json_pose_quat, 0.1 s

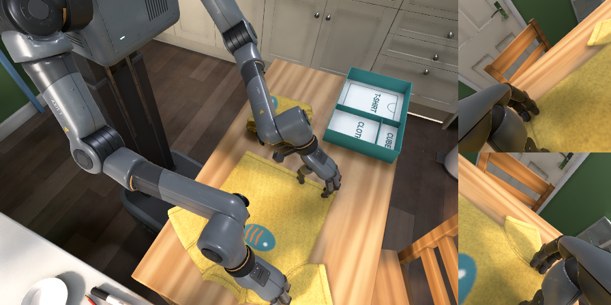R 660 -273 817, 1 -1 -100, 100 7 1, 54, tips 17 11 123, 27 82 125, 6 82 125, -16 82 121. L 644 39 817, 1 -1 -100, -100 -5 -1, 54, tips 17 -11 123, 27 -82 125, 6 -82 124, -16 -82 121. Base. Camera 683 -441 1541, -35 49 -80, 83 56 -1
{"right": {"position": [0.660, -0.273, 0.817], "rotation": [0.004, 0.683, 0.730, 0.000], "gripper": 0.054, "thumb": [0.017, 0.011, 0.123], "index": [0.027, 0.082, 0.125], "middle": [0.006, 0.082, 0.125], "ring": [-0.016, 0.082, 0.121]}, "left": {"position": [0.644, 0.039, 0.817], "rotation": [0.001, -0.724, 0.690, -0.005], "gripper": 0.054, "thumb": [0.017, -0.011, 0.123], "index": [0.027, -0.082, 0.125], "middle": [0.006, -0.082, 0.124], "ring": [-0.016, -0.082, 0.121]}, "base": [0.000, 0.000, 0.000]}

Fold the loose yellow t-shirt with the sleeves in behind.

{"right": {"position": [0.660, -0.273, 0.816], "rotation": [0.003, 0.683, 0.730, -0.001], "gripper": 0.044, "thumb": [0.017, 0.017, 0.123], "index": [0.027, 0.077, 0.125], "middle": [0.006, 0.077, 0.125], "ring": [-0.016, 0.077, 0.121]}, "left": {"position": [0.644, 0.039, 0.814], "rotation": [-0.002, -0.724, 0.690, -0.004], "gripper": 0.044, "thumb": [0.017, -0.017, 0.123], "index": [0.027, -0.077, 0.125], "middle": [0.006, -0.077, 0.124], "ring": [-0.016, -0.078, 0.121]}}
